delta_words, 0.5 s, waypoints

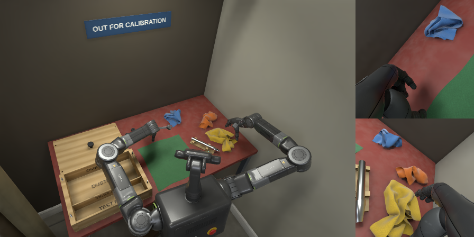R 429 1027 971, 0 100 0, -40 0 92, 96, tips 15 -12 123, 21 106 124, 4 106 125, -13 107 122, -28 104 102. L -66 1119 977, 0 100 1, 17 1 -99, 28, tips 15 -17 124, 15 -76 125, 6 -44 74, -10 -40 66, -22 -39 59. Base. Camera 2026, 6 69 72, 100 -9 0

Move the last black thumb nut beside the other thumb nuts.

R right 0 tipaway 0 L right 146 down 2 near 95 cw 6 close 1t501500500i500501500m500500500r500500500l500500500
